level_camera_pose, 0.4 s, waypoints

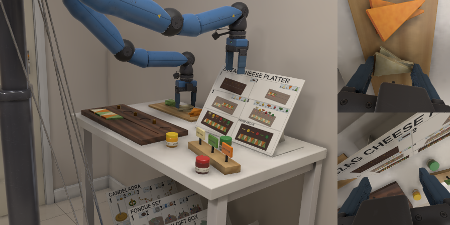R 271 248 1598, 0 100 0, 30 0 -95, 94. L 92 477 1900, 0 100 0, -93 0 -37, 72. Base. Camera 520, 1 26 96, 100 -2 0
R568562649500600500530500405094 L523619725500600500407500463072 B500500500

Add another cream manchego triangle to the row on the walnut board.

L522614724500600500410500457071
